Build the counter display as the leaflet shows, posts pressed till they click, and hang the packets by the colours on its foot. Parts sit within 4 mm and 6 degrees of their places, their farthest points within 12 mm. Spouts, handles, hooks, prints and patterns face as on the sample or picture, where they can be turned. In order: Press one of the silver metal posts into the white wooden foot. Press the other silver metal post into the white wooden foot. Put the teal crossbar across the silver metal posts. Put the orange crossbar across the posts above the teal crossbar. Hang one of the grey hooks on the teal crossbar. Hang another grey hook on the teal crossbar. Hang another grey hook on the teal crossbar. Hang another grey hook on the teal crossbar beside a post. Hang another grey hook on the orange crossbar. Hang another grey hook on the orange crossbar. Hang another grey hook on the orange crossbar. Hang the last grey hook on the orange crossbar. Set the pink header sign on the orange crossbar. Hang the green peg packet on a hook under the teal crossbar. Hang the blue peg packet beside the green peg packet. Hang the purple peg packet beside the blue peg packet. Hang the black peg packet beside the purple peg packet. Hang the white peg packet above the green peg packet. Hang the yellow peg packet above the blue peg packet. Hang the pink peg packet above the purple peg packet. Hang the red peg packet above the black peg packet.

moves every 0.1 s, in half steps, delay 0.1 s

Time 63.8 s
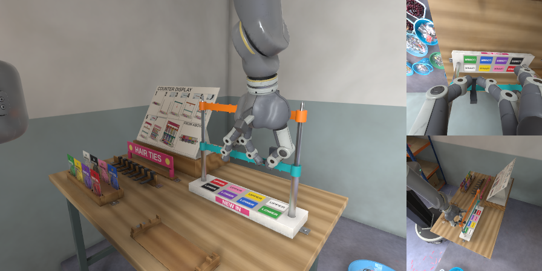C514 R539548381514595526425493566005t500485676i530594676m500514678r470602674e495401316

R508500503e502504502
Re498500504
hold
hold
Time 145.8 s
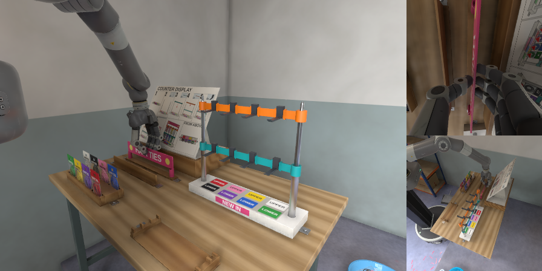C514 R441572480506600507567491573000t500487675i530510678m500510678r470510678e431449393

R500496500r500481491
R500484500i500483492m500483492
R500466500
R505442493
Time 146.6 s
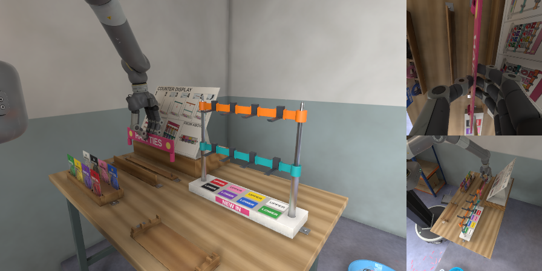C514 R444550476506599508567490573000t500488675i530510677m500510677r470509678e432428386

R522396466e517422460
R522396466
R524394467496500501500
R522394468
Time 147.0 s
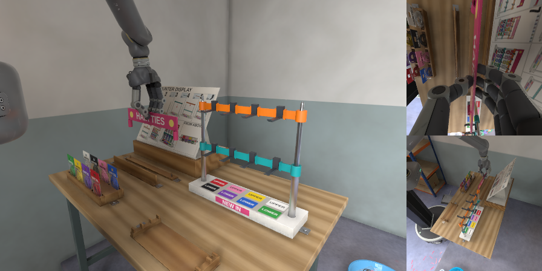C514 R449527468506600507567491573000t500488675i530510677m500510677r470509678e435411376

R522396468
R524396469
R526396467
R533402462
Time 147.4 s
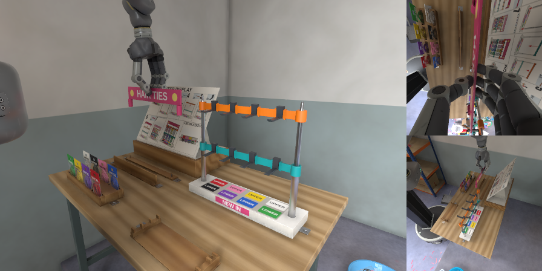C514 R454504461506600507567491573000t500488675i530510677m500510677r470509678e436399365

R544412455
R563432449
R580456443
R590480441t500531482r500480491
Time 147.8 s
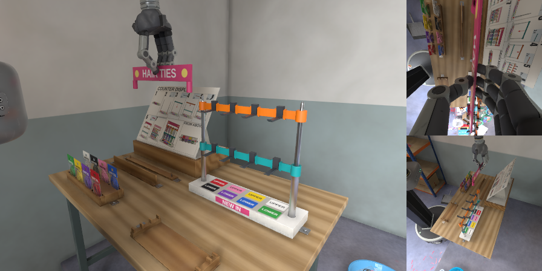C514 R467489450506600507567491573000t500488675i530510677m500510677r470509678e440390354

R592494439
R592498439
R592500439
R594500439
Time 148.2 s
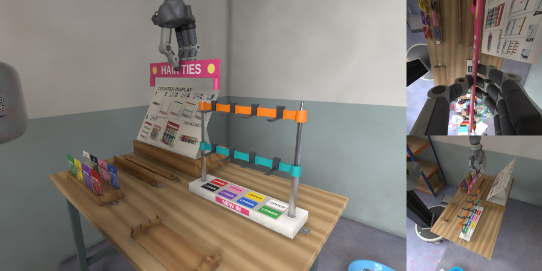C514 R487488437505600506567492573000t500488675i530510677m500510677r470509678e446386347

R594500439
R592498439
R590498439
R590500439
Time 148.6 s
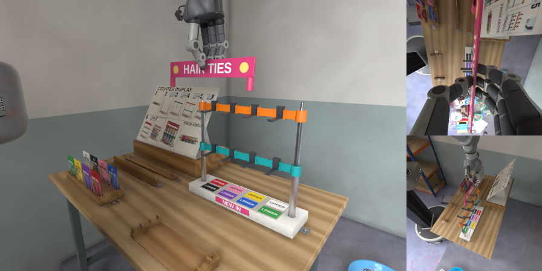C514 R508488423505600506567492574000t500488675i530510677m500510677r470509678e452385342

R590502441
R579506445
R564510453
R545512465
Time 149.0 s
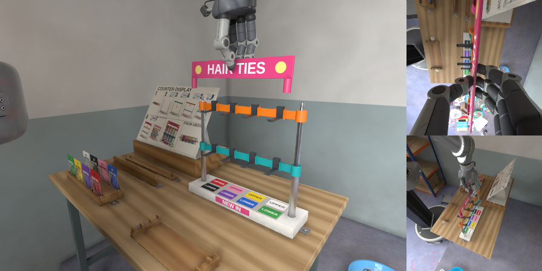C514 R525489411505600506567492573000t500488675i530510677m500510677r470509678e459386339

R527512477
R514506488
hold
hold
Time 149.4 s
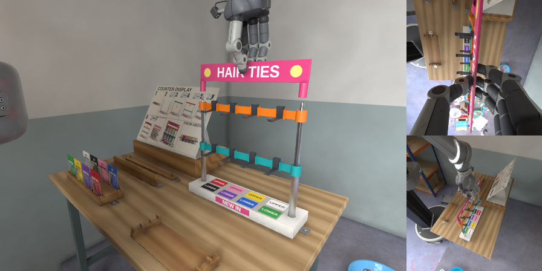C514 R529491408505600506567492573000t500488675i530510677m500510677r470509678e460386338

hold
R498510500500498498500
R496520500
R496526500500498498500
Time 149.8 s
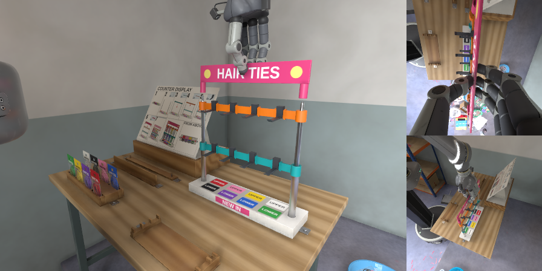C514 R529493408506600506567491574000t500488675i530510677m500510677r470509678e460386338

R498526500
R500524500
R500520500
R500512500
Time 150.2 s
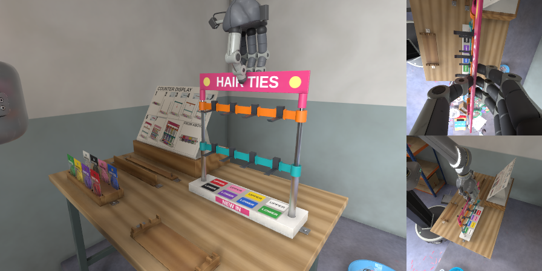C514 R529498408507600506566491574000t500488675i530510677m500510677r470509678e461387339

hold
hold
hold
Rt500520490i500494498m500487495r500493497
Rt500503502i500520507m500509504r500511505
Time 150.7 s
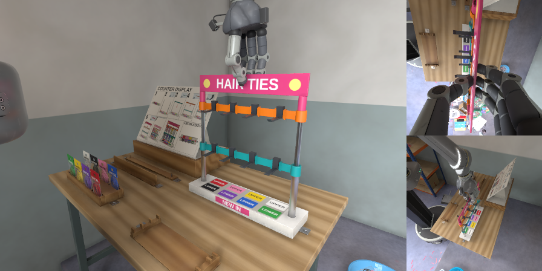C514 R529499408507600507566491574000t500488675i530510678m500510677r470509678e461387340

Rt500464510i500569504m500534508r500557507
Rt500432506i500593491m500566504r500599489
Rt500431501i500581481m500567498r500591480
Rt500452494i500554475m500545493
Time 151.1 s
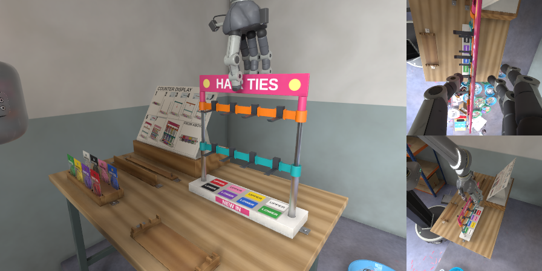C514 R529499408507600506566491574107t500437685i530596676m500568685r470596676e461387340

Rt500473492m500523493r500521487
Rt500483493i500513490r500514489
Ri500506494
R500490500500496500500t500502497m500493499
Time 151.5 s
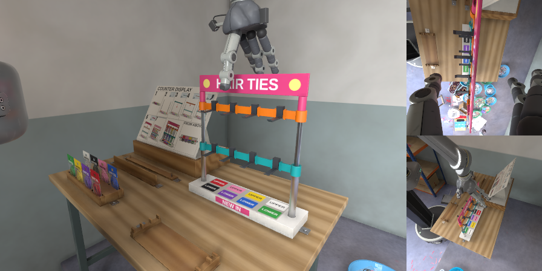C514 R529499408507600506566491574152t500410677i530623659m500590678r470622659e461387340

R500474500500488500500t500510499i500502498m500489500
R494462499500480500500t500512500m500489500
R486458498498472500500t500510500m500489500r500501499
R476468499496468500500t500508500m500489500
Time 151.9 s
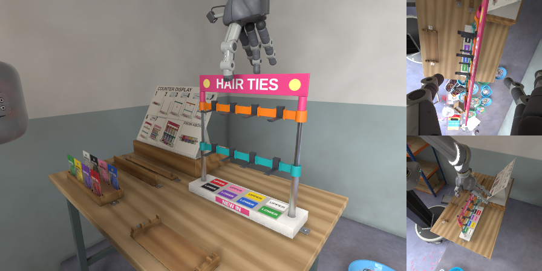C514 R527492408506600507555491583131t500422676i530625657m500576679r470624657e460385337

R464488502498470502500t500506499m500490499
R455504503498470502500t500506499m500490499
R453510502498470500500t500506500m500489500
R451510502498470500500t500507500m500488500
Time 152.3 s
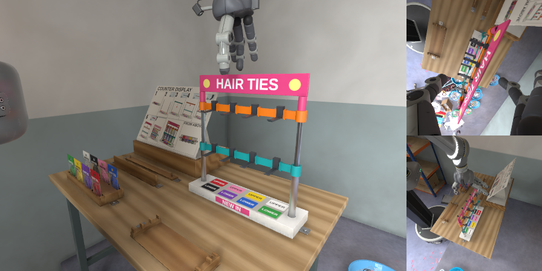C514 R518491408504600507533492594111t500429676i530625657m500563678r470625657e457383334

R451510502498472500500t500508500m500487500
R453508502498472500500t500509500m500488500
R452510500496472501500t500509500m500488500
R452510500496470501500t500509500m500488500
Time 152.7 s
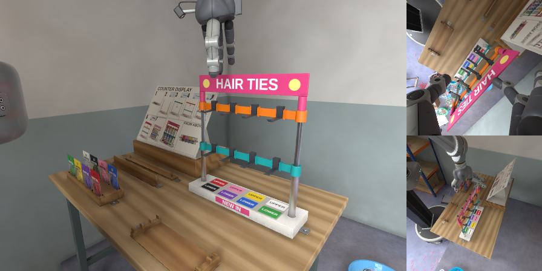C514 R508493408503600506512494599088t500438676i530625657m500549678r470625657e453381332

R449514502498470502500t500509500m500488500
R451510502498472500500t500510500m500488500
R451510502498470500500t500509500m500488500
R451510502498470502500t500511500m500488500
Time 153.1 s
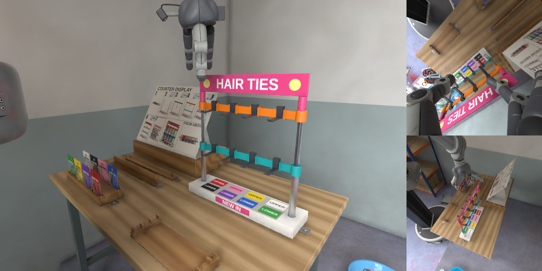C514 R497495409502600505489495599063t500448676i530625657m500534678r470625657e451379331

R453510502498472502500t500512500m500488500
R453508502498472500500t500512500m500488500
R451508502498470500500t500512500m500490500
R451510502498470500500t500512500m500495500
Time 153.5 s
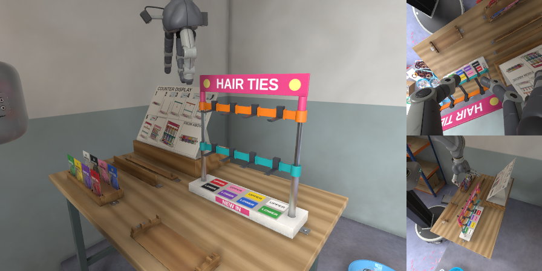C514 R486497409501600504466497594036t500461676i530625657m500520678r470625657e448378330

R451512504496472500500t500513500m500497500
R451512506498472502500t500513500
R451512506498470502500t500513500
R449514506498470502500t500504499i500499501m500493498r500499501
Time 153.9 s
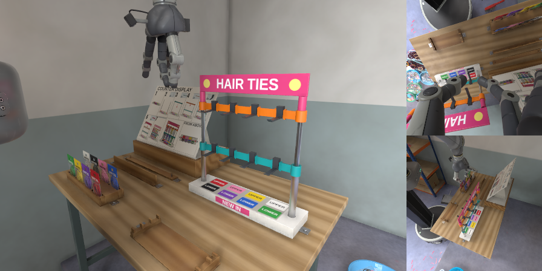C514 R475500410500600502446499584019t500475676i530625657m500517678r470625657e446378331

R447514508498470502500t500513494i500494505m500478490r500495505
R446516512498472500500t500504499i500500501m500496499r500500501
R446518514498472500500t500513496i500496503m500487494r500496504
R444518513498470502500t500498502i500503497m500513505r500502498
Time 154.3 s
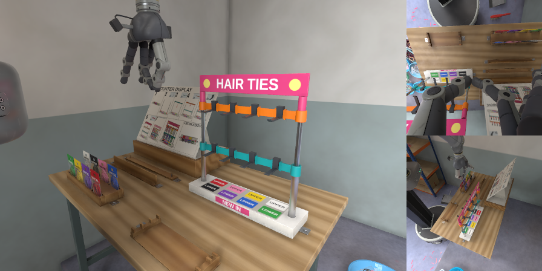C514 R463504413500600500429500570000t500484674i530622659m500506674r470622659e445379333

R444520515498470502500t500497502
R441522519500470502500r500504496
R441524523500472502500r500504496
R439526525498472504500t500499501r500504496
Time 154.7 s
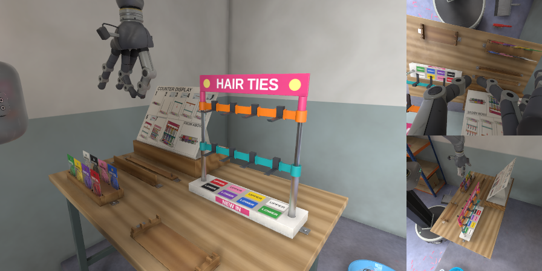C514 R450509417499600499415500552012t500481675i530624657m500516678r470621660e444381338

R438528527498472504500r500503497e508518537
R436530528500470504500
R434532530500470504500
R434532532500470502500
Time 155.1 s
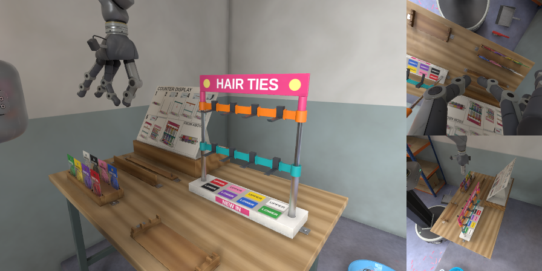C514 R436515423497600496405498531013t500481676i530624657m500517678r470620661e445386348

R434530532498472502500r500503497
R434530532498472504500
R434532532500470504500
R434532532500470504500r500503497
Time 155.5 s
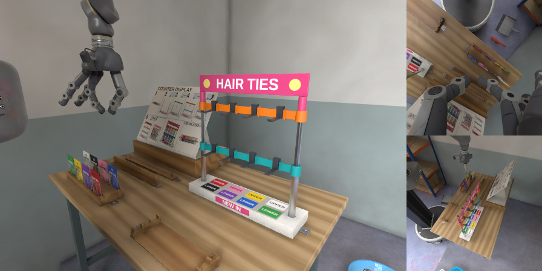C514 R421522430496600494400496509013t500481676i530624657m500517678r470619662e443393358

R434530532500472502500
R434530530500472502500r500503497
R436532530500470504500r500503497
R434532532500470504500r500503497
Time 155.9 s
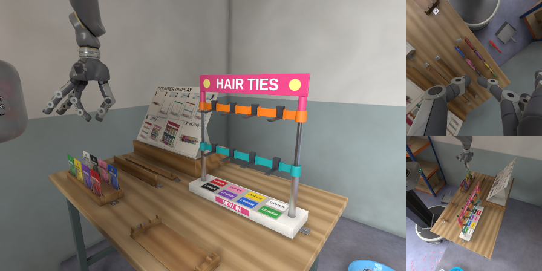C514 R407529437496600491401494487013t500481676i530624657m500517678r470617664e439402369

R434532532500470504500
R434532532500470502500r500505496
R434532530500472502500
R434530532500472504500
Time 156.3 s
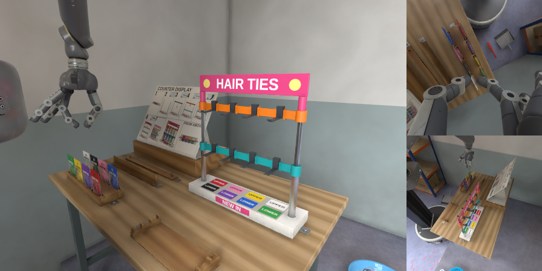C514 R392536444496599489407492465013t500481676i530624657m500517678r470619662e432413378

R434530532500470504500r500505496
R436532530498470502500r500505496
R438534529500472502500
R446540526500472504500
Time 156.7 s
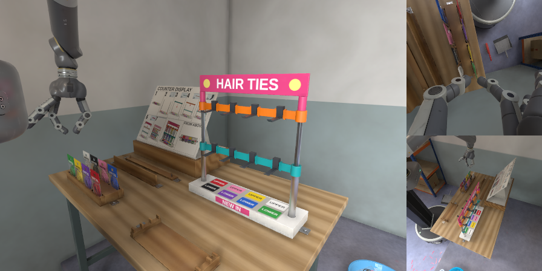C514 R378544451497599486417490445013t500481676i530624657m500517678r470623658e423426386

R464550518500472504500
R481558510500474504500r500502498
R494560503500478502500
R498556500500484502500
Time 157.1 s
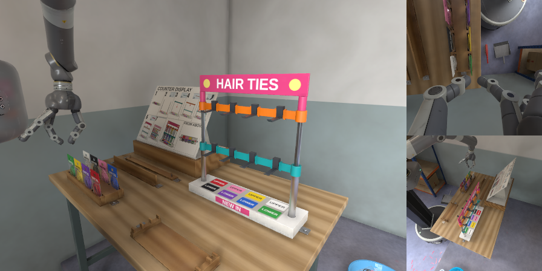C514 R372554453497599484429487431013t500481676i530624657m500517678r470623659e419436389

R500550500
R502542500r500503497
R502536500
R500524500
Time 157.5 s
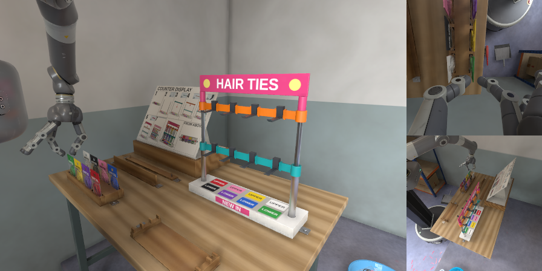C514 R372566453497599484432486428013t500481676i530624657m500517678r470623659e417446392

R500510500
hold
hold
hold
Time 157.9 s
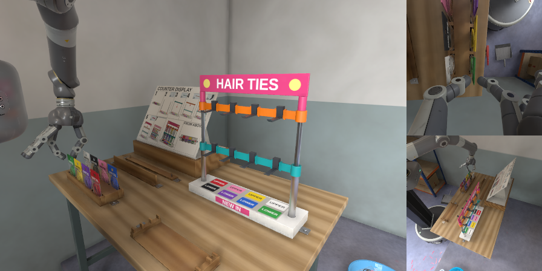C514 R372567453497599484432487428013t500481676i530624657m500517678r470622659e417447392

Rt500505500m500496501r500502498
hold
Rt500505500m500495500
Rt500505500m500494500r500503497
Rt500505500m500494500
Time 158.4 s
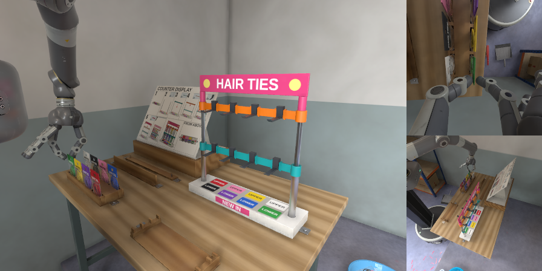C514 R372567453497599484432487428004t500485676i530624657m500512678r470621660e417447392

Rt500505500m500495500
R500490500t500504498i500499502m500493497r500503498
R500476500t500508496i500496504m500487493r500499501
R500458500t500511494i500493506m500482490r500494504
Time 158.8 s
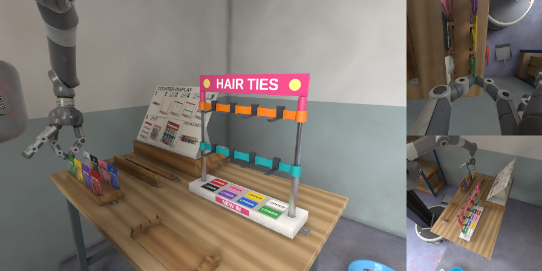C514 R372566453497599484432487428000t500488676i530624657m500509679r470622659e418445392

R500442500i500493506r500492506
R500426500t500511495i500492506m500483492r500492506
R500410500i500492506r500492505
R513406494500500498500i500492506r500492505
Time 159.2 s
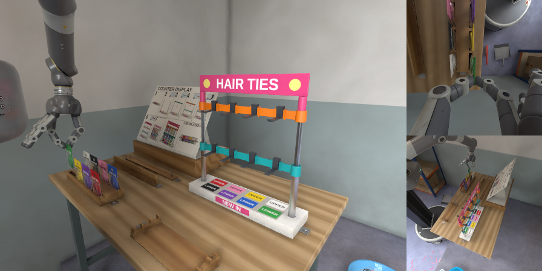C514 R372552454497599485432487428000t500489675i530615664m500509678r470614666e419434389

R530418484i500492505r500492505
R556446473502500496500i500492505r500492505
R582482460505500495500i500492505r500492505
R595506451505500493500i500492505r500492504e558444467
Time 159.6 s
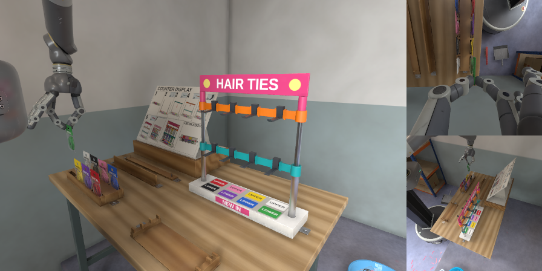C514 R381537449500599487432490427000t500489675i530606671m500509678r470604672e427419382

R599512450505502493500
R597510451507502493500
R597510451507500493500i500499500r500497501
R597510449505500493500
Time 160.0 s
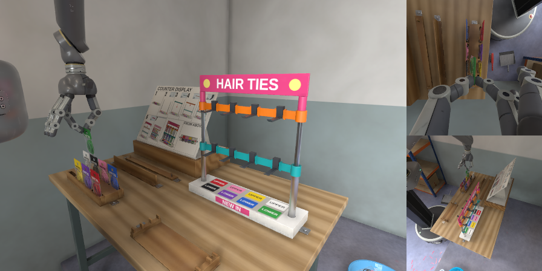C514 R403539438505600493431498428000t500489675i530599675m500509678r470597675e438408374

R599512452505500491500
R599510452505500491500i500498501
R597510449505500493500
R597510451507500493500
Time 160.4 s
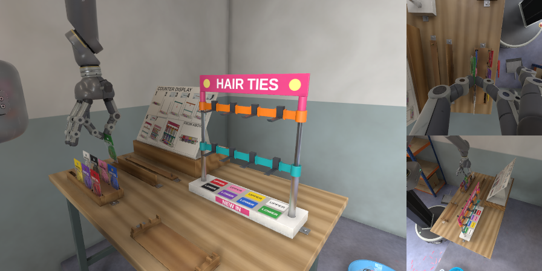C514 R425542428511599497431505428000t500489675i530598675m500509678r470595676e445400366

R597512451507500493500
R597510451505502493500
R599510452505502493500
R597510449507500493500
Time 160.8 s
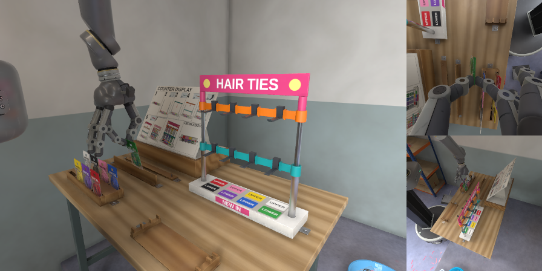C514 R446544417516599502431512428000t500489675i530597676m500509678r470595676e450395358

R597512449507500493500
R597510451507500491500
R597510451507500491500
R597510451507500493500
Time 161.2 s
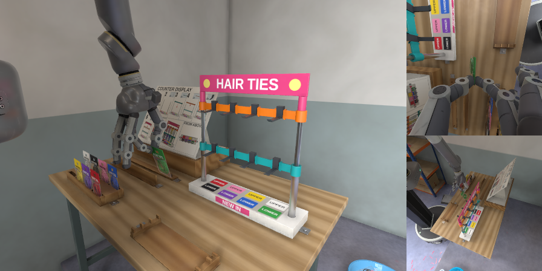C514 R468547406521597508432520429000t500489675i530597676m500509678r470595676e453392353

R597510451507502493500
R588510454505502493500
R573510463505500493500
R566508468505500493500
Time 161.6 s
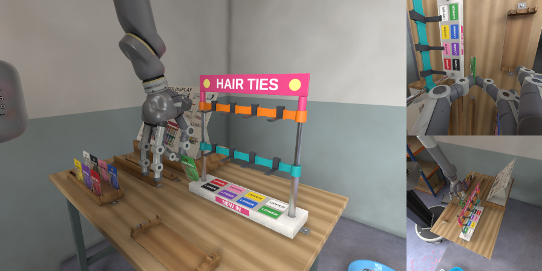C514 R488549396526596512433527431000t500489675i530597676m500509678r470595676e453392353

R556506473e486508514
R541502479502500496500e523504493
R532502484e543500479
R532502486502500496500e550500474
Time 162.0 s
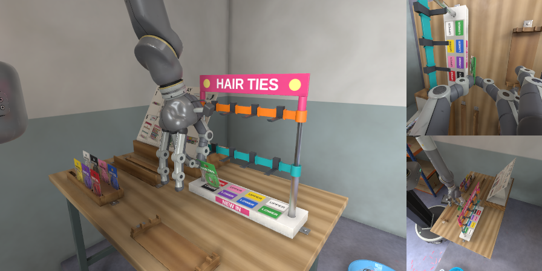C514 R499550390528595514434530431000t500489675i530597676m500509678r470595676e456393353

R530502488502500496500
R528502487502500496500
R528502487
R538504483502500498500
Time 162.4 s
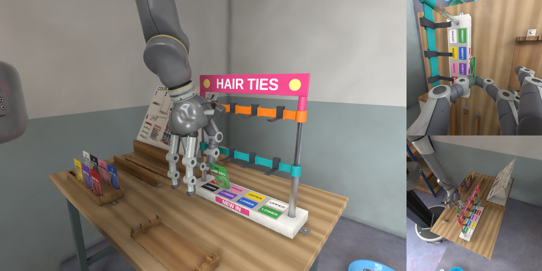C514 R505551387531594516435533432000t500489675i530597676m500509678r470595676e464394348

R558506473504500497500
R573508465507500495500
R580506470
R575502481502500496500
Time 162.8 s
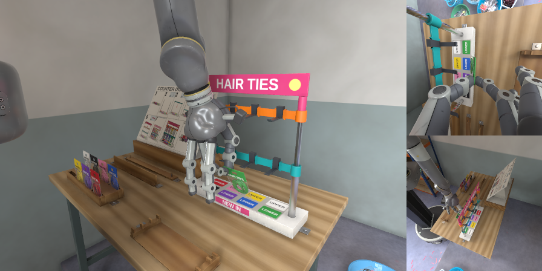C514 R519553381533592519435537433000t500489675i530597676m500509678r470595676e478396339

R558500491
R539500495
R521500496
hold
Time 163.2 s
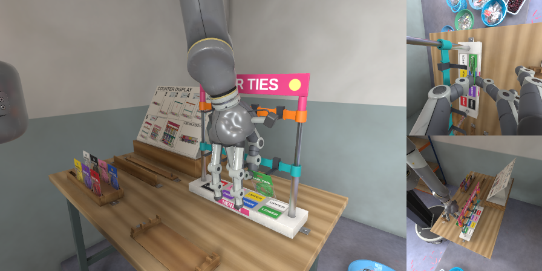C514 R530553379534592519436538433000t500489675i530597676m500509678r470595676e481398337

hold
hold
R507500509
R514502518
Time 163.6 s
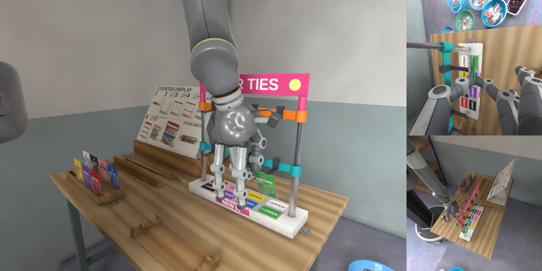C514 R531553379534592519436538433000t500489675i530597676m500509678r470595676e481398338

R516508520504500497500
R516506518511500489500
R518502514516502484500
R518500518521500480500
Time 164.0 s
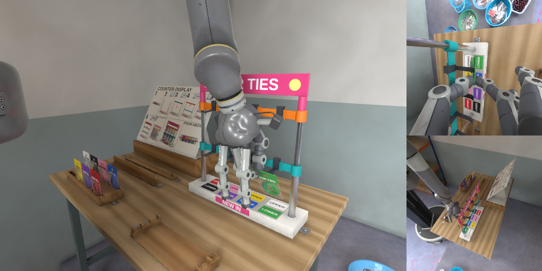C514 R534554383539589524438544435000t500489675i530597676m500509678r470595676e489402332

R518500520520500482500
R512502516516500488500
hold
R500500502
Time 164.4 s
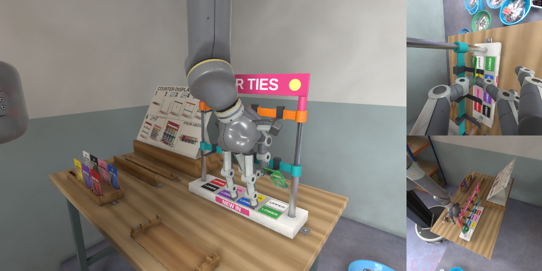C514 R538554387548581534443558442000t500489675i530597676m500509678r470595676e497407326

R500498500502498498500
hold
hold
Rt500508497i500499500m500487494
